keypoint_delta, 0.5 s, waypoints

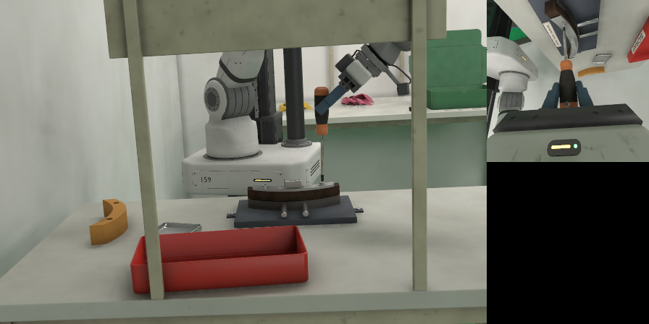R 158 177 1362, -72 67 20, -27 0 -96, 33. Camera 1255, -1 21 98, 100 6 0

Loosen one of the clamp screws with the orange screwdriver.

R499508502489499466507499528
